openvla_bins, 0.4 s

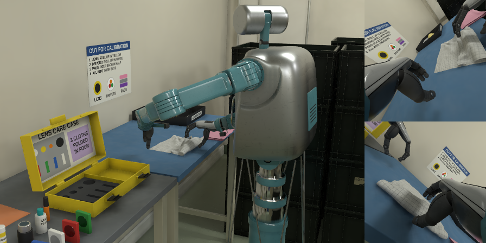R 54 88 1997, -48 77 42, -78 -59 20, 62, tips 15 8 124, 22 85 125, 4 86 125. L -152 93 1866, -4 87 50, 14 50 -86, 40, tips 14 -20 124, 21 -74 125, 4 -75 125. Base. Camera 1462, 1 -97 -26

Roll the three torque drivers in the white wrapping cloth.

128 129 127 131 126 133 166 128 128 128 128 128 128 128 128 128 128 128 128 128 128 128 106 128 128 128 128 128 128 128 128 128 128 128 128
